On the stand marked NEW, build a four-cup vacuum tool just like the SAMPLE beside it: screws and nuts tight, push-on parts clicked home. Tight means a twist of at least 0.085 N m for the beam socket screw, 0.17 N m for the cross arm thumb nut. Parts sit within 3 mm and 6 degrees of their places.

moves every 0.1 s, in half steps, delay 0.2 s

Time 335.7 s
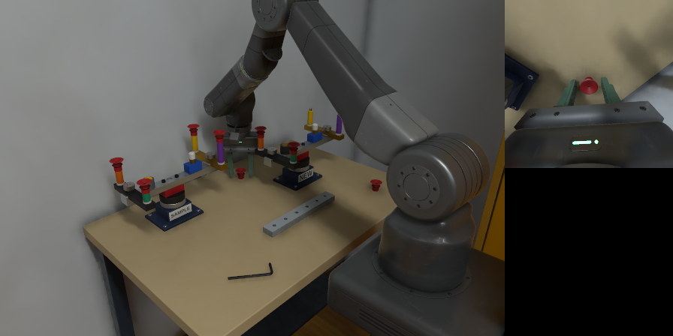C525 R490639529500600501400500504047e516514469

R500500500500500500470
hold
hold
hold
hold
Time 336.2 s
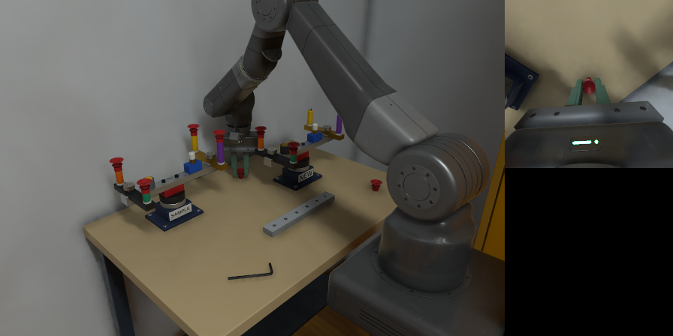C525 R489639529500600500400500504021e516514470

hold
R502476499
R504452499
R523430501
R544422502
R565426507
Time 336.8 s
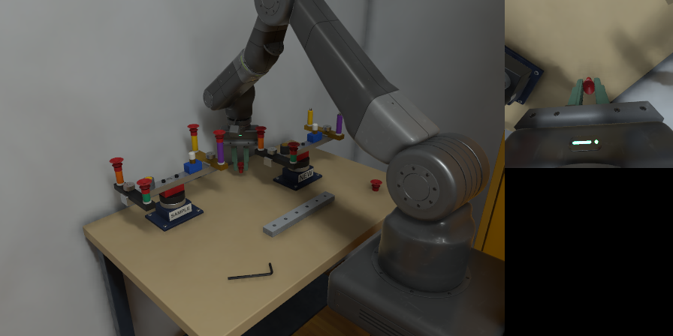C525 R490632530500600500400500504020e517511468

R579438509
R586446509
R589448509
R589450509
R587450510
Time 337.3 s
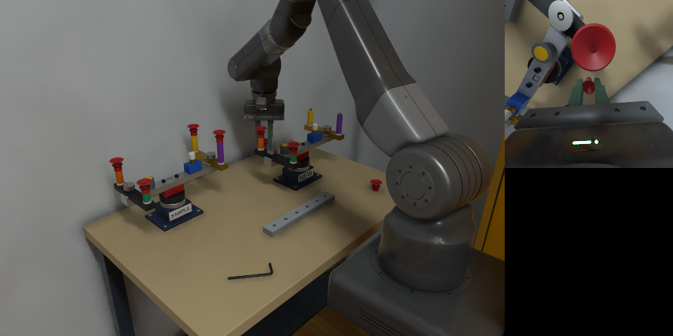C525 R510615532500600500400500503020e531498464

R587448510
R587448510
R587448510
R589448509
R589448509
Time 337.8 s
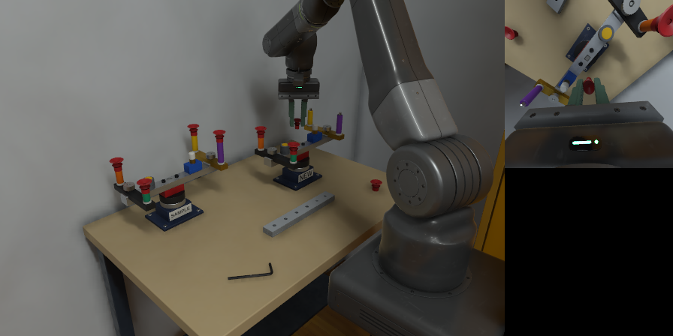C525 R533601535500600500400500503020e545489461

R586448509
R586450509
R580458508
R554488505
R523516501
